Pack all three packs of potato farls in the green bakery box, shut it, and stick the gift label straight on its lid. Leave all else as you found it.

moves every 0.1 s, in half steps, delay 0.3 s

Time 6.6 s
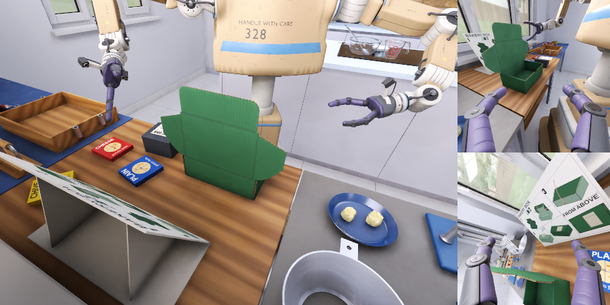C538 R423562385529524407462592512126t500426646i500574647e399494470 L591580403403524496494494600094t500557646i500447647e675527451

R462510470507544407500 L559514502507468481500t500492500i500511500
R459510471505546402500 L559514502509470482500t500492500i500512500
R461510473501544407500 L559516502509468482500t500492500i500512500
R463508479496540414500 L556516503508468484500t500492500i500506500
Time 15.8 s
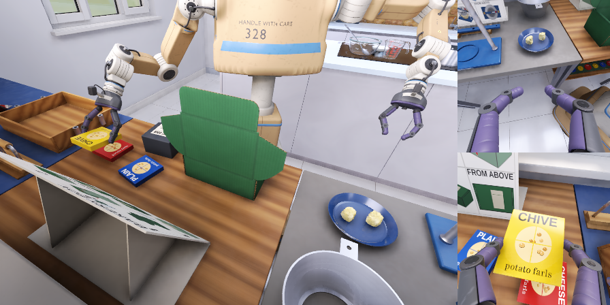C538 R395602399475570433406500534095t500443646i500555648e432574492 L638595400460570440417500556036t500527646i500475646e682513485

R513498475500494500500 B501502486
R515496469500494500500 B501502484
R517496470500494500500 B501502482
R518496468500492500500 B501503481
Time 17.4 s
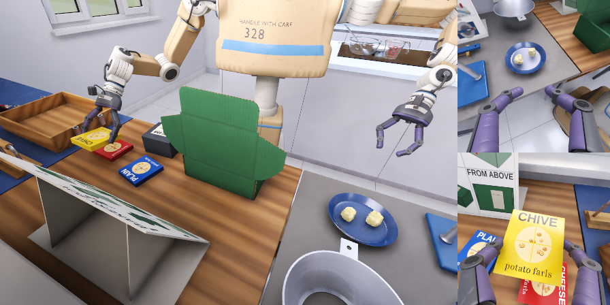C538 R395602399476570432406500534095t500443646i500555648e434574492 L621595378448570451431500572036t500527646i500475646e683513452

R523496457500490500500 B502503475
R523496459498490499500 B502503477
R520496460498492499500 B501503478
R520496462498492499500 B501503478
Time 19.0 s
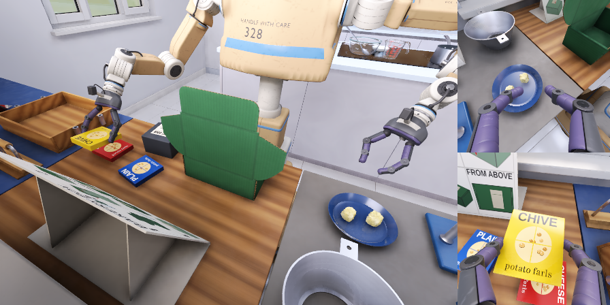C538 R394602399476570433406500534095t500443646i500555648e439572492 L599595360438570464449500586036t500527646i500475646e676513418

hold
hold
hold
R528492493495508502500
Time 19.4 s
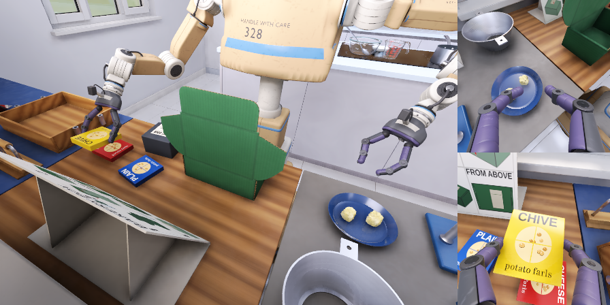C538 R394602399476570433406500534095t500443646i500555648e439572492 L598595360438570464450500587036t500527646i500475646e676513416

R559488483490516505500
R584484479487520508500
R595480478484522509500
R599482497487520506500e527518543
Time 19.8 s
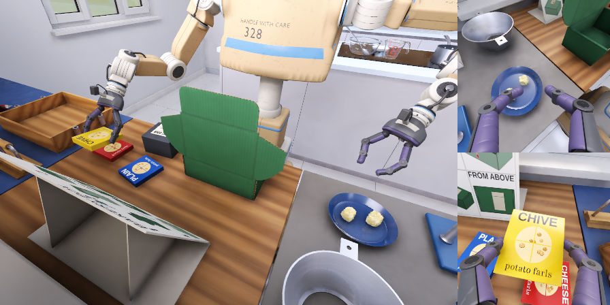C538 R398601398472568432407500538095t500443646i500555648e441573492 L598595360438570464450500587036t500527646i500475646e676513416

R600486523493514502500e499502546
R597490551501506496500e487496550
R585494572508500494500e484492552
R578494578511496493500e458476547
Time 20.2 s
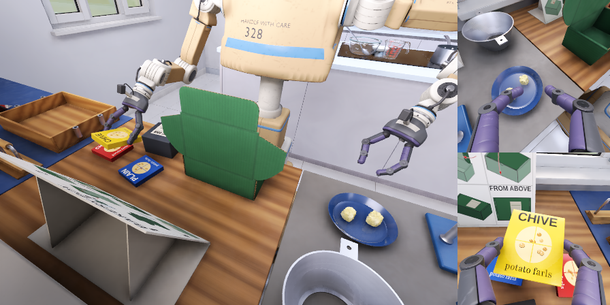C538 R417598395460561432414499550095t500443646i500555648e451580499 L598595360438570464450500587036t500527646i500475646e676513416

R582492573513494492500e406440526
R589494561513492492500e376410486
R593500548513490494500e406424459
R601502525510484497500e460464446
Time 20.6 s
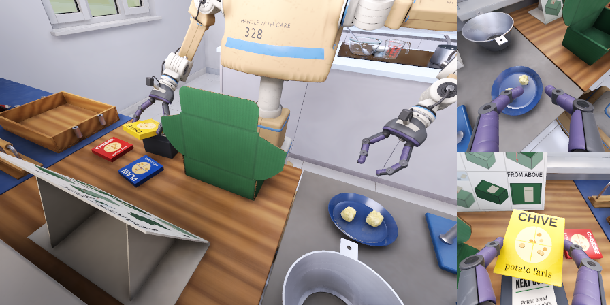C538 R436597409463566435414500550095t500443646i500555648e447577510 L598595360438570464450500587036t500527646i500475646e676513416

R607500497503478499500e500500439
R609500475501474498500e526518433
R604502458498474499500e541530432
R598502450498476499500e549532433
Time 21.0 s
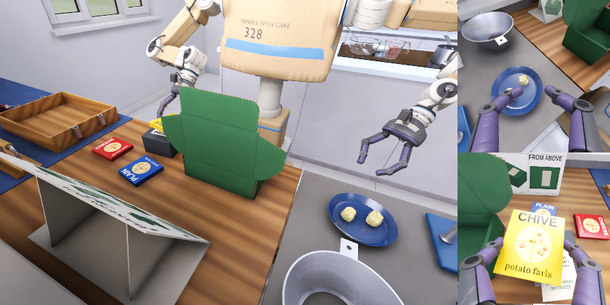C538 R456596416470571437409500542095t500443646i500555648e427562504 L598595360438570464450500587036t500527646i500475646e676513416

R597502447498476499500
R597500447498474499500
R594498450498474499500
R589498453498478499500
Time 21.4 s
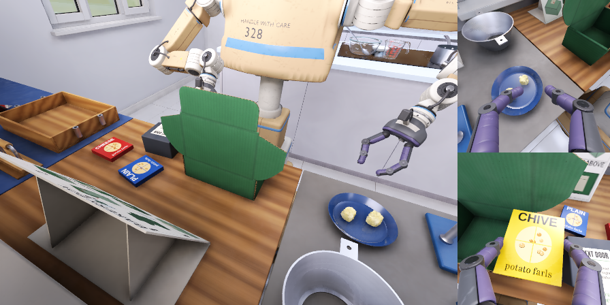C538 R478597406482571432403500526095t500443646i500555648e433566488 L598595360438570464450500587036t500527646i500475646e676513416

R577498457496480499500
R550498471496486499500
R520498490498494499500
hold
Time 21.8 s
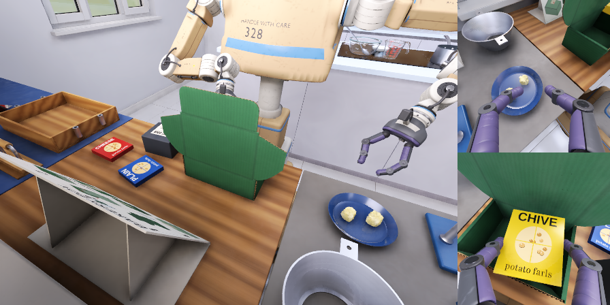C538 R497598395493570429400500509095t500443646i500555648e445570476 L598595360438570464450500587036t500527646i500475646e676513416

hold
hold
hold
hold
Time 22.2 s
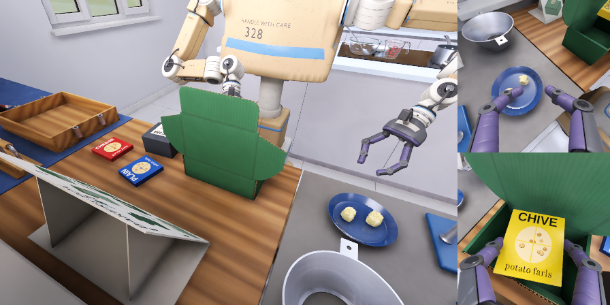C538 R502598393496570428400500505095t500443646i500555648e449571472 L598595360438570464450500587036t500527646i500475646e676513416

R497498503
hold
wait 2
R501506496507504498500
R506518489515510499500
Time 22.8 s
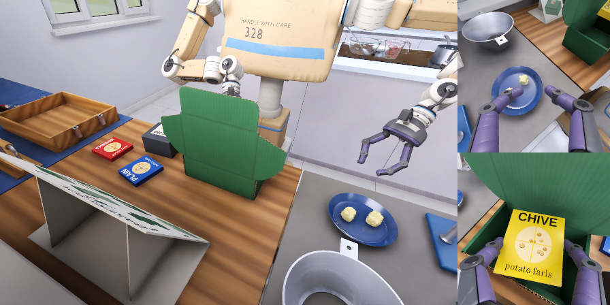C538 R502598392497570428400500505095t500443646i500555648e449571473 L598595360438570464450500587036t500527646i500475646e676513416

R508538490520518498500
R506550489520524497500
R503564492518526496500
R501570496516526497500
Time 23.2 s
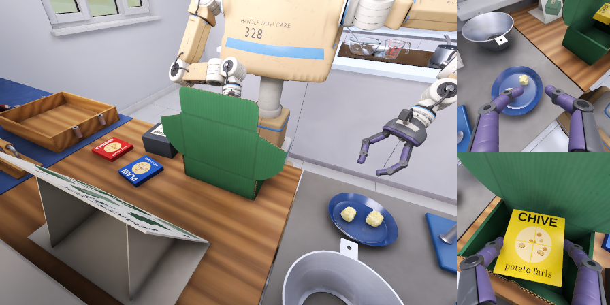C538 R502601391494575434400500510095t500443646i500555648e455574474 L598595360438570464450500587036t500527646i500475646e676513416

R498560499509520499500
R496550499504512499500
R496542499503504499500
R497538497t500515501i500476500
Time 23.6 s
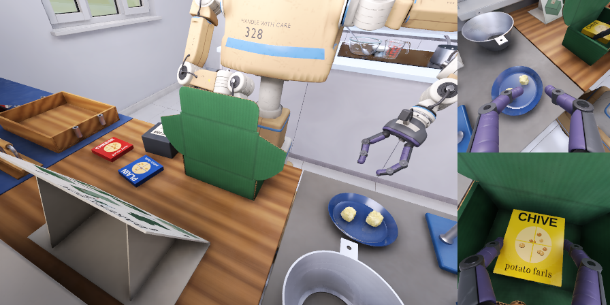C538 R503616389484583446404500528095t500443646i500555648e464575470 L598595360438570464450500587036t500527646i500475646e676513416

R498522499t500505501i500492501e509504503
Rt500499500i500501500e507504505
Rt500497500i500503500
Rt500495500i500505500
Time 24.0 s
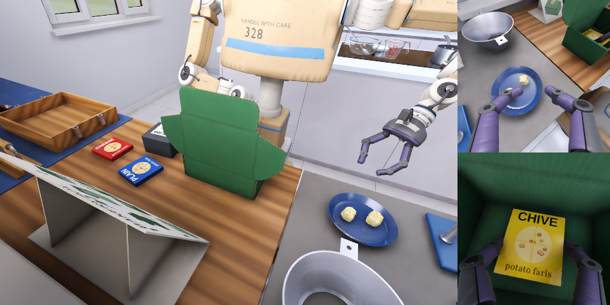C538 R502625388483584448405500531096t500443646i500555648e466575469 L598595360438570464450500587036t500527646i500475646e676513416

Rt500490500i500509500
Rt500493499
Ri500505499
Ri500501499
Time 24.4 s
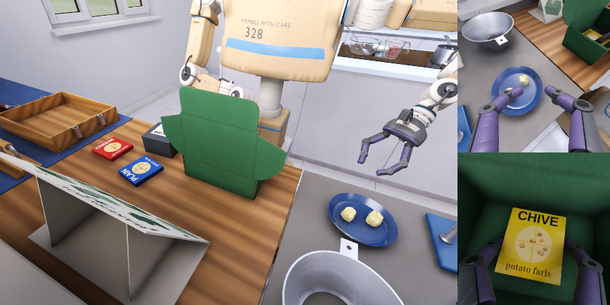C538 R502625388483584448405500531105t500438646i500560648e466576469 L598595360438570464450500587036t500527646i500475646e676513416

Rt500501500
hold
hold
hold
